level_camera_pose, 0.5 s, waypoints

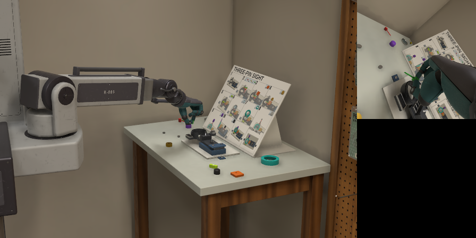R 59 654 2219, 30 95 7, 55 -23 81, 0, tips 18 38 103, 20 56 103, 7 33 72, -8 29 66, -17 31 59. Base. Camera 733, 0 28 96, 100 0 0
R515663805530595507555477581000t500500500i500500500m500500500r500500500l500500500 B500500500

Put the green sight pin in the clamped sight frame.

R524663793539589476586474544000t501502499i501496499r500500498l501499502
